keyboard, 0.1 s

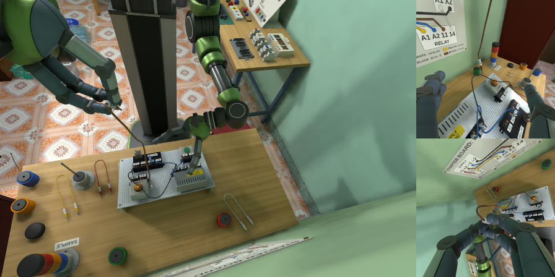R -119 242 201, 59 79 -13, -80 59 -4, 0, tips 0 -6 145, 12 10 146, -12 1 144. L -34 554 260, -60 34 -72, -77 0 64, 126, tips 0 75 146, 12 -74 147, -12 -74 146. Base. Camera 801, 12 86 51, 99 -13 0

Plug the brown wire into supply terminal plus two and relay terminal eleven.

L> a1 s2 i3 q1 j1 x17 thumb 0 -3 0 index 0 3 0 middle 0 3 0
